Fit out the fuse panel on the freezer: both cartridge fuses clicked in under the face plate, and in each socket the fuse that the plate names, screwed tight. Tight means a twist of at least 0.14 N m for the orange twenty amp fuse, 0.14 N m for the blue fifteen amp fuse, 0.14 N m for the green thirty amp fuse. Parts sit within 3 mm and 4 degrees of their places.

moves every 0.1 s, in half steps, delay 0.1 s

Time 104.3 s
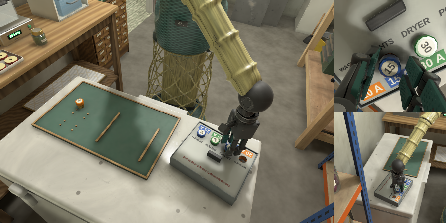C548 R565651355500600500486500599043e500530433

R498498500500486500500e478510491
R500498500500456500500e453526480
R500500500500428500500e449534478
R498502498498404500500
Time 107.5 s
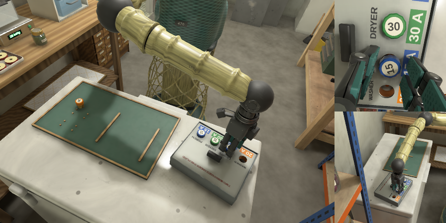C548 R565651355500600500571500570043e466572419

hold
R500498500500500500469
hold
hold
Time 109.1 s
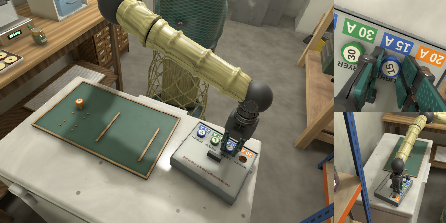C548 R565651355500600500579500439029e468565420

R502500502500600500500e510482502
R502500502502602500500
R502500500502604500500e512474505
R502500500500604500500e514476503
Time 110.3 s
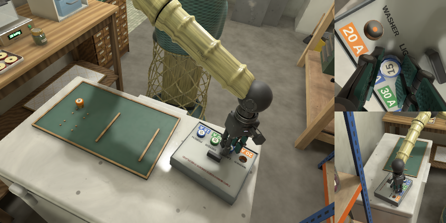C548 R564652355500600500401500489029e478548424

R500500500500606500500
R500500500500608500500e533466513
R500500500500610502500
R500500500500608500500e537468514
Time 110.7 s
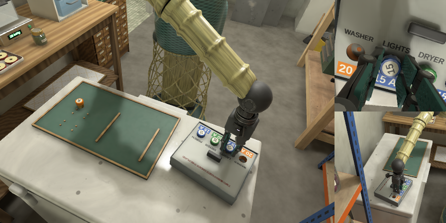C548 R564652355500600500424500565029e484541426

R500500500500588502500
R500500500502564502500
R500500500500536500500
R500500502500512500510
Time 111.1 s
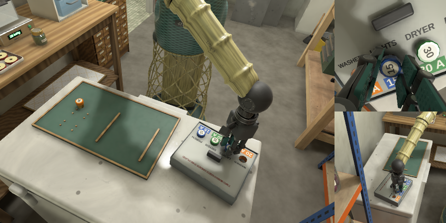C548 R564652355500600500481500598029e491535429

R500500500502500500509
hold
R500500500500500500500
R500498500498498500500
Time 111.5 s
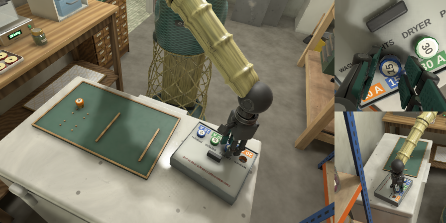C548 R564652355500600500486500599038e492535429

R500498500500470500500e484510495
R498500500500438500500
R498502500500414500500e465528485
R500500502500398500500
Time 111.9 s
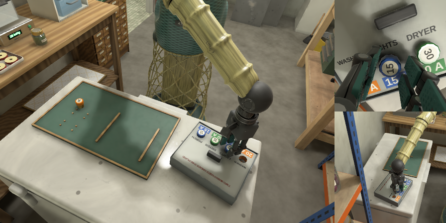C548 R564652355500600500463500593038e489537428

R500498500500392500500e463536486
R502500500500390500500
R500500500498392500500e467534487
R502500500498394500500
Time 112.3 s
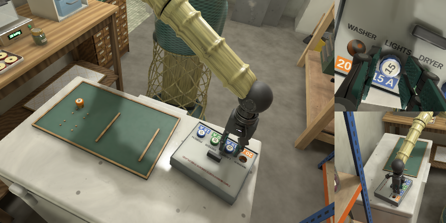C548 R564652355500600500407500537038e481544425

R500500500500396500500e474534489
R500500500500396500500
R500502500500396500500e480534491
R502500502500396500500
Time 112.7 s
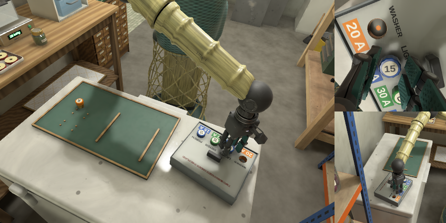C548 R564652355500600500409500459038e476551423

R500500502500396500500e484530493
R500498500500396500500
R500502500500396500500e486530495
R502500500500396500500
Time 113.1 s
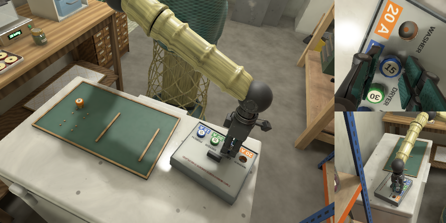C548 R565652355500600500466500406038e472557421

R500502500500396500500e488530495
R500498500500398498500
R500500500500398500500e486524499
R500500500498400500500
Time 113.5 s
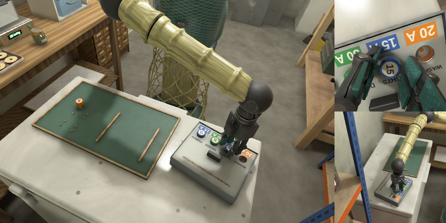C548 R565652355500600500543500410038e469563420

R502500502500400500500e496520496
R500500502500400500500
R500502500500400500500e494520498
R500500500500400500500
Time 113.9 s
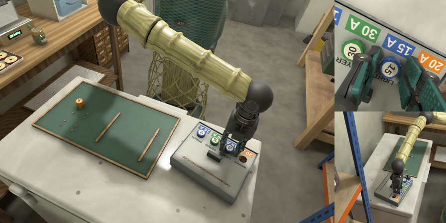C548 R565652355500600500594500466038e468567420

R500500500500402500500e494520498
R502498500500402498500
R500500500500410498500e494516498
R500500500500428500500
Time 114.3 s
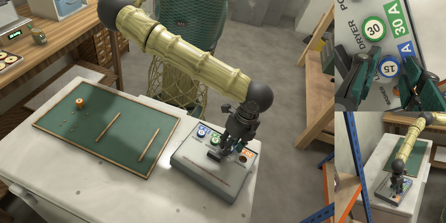C548 R565652355500600500592500540038e467571419

R500500500500454500500
hold
R500500500500496500500
hold
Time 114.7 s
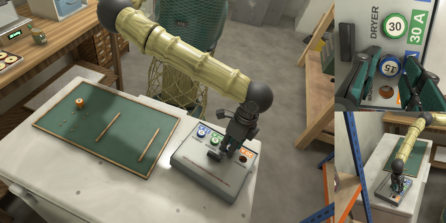C548 R565652355500600501571500570038e466573419

hold
R502500502500502500474
hold
hold
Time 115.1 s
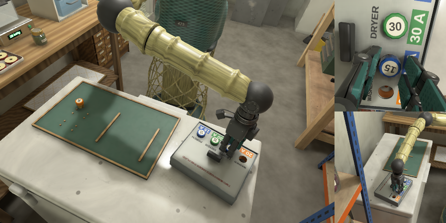C548 R565652355500600501571500570033e466573419

hold
R500498502500516500500e496504500
R500500502500548500500
R500500502500576500500e504490500
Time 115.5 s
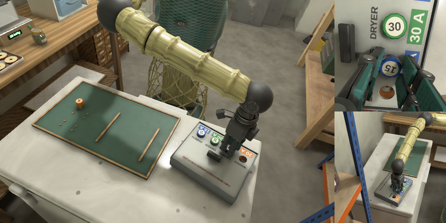C548 R565652355500600500574500567029e466573419

R502500502500594500500e502488502
R502500502500602500500e504484502
R500500502500604500500e504482502
R502500502500604500500e506482502
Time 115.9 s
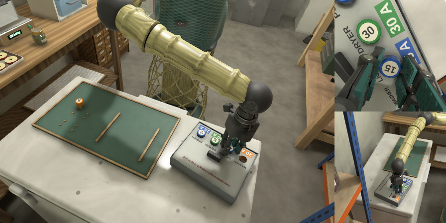C548 R565652355500600500600500506029e467570419

R502500502502602500500e508482502
R502500502502602500500e508482502
R502500502500604502500e506482504
R502500502500604502500
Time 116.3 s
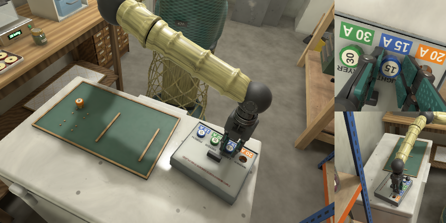C548 R565652355501600500575500433029e468566420

R502500502502604500500e510478504
R502500502502602500500
R502500500502602500500e514478503
R502500500502604500500
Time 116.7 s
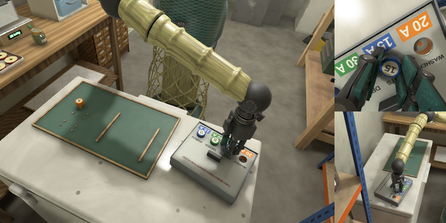C548 R564652355501600500505500400029e470561421

R502500500502604500500e514478503
R502500500502604500500
R502500500502604500500e516476505
R502500500502602500500
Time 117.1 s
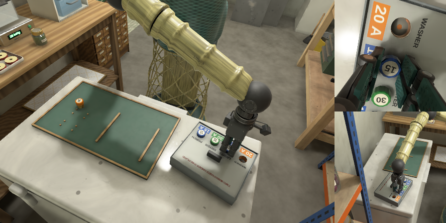C548 R564652355500600499432500427029e473555422

R502500500502602500500e518476507
R502500500502606500500
R500500500500608500500e522470509
R500500500500608500500
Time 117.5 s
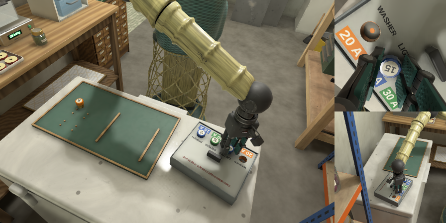C548 R564652355500600500400500497029e478549424

R500500500500608500500e528468511
R500500500500602500500
R500500500500594500500e529470513
R500500500500578500500
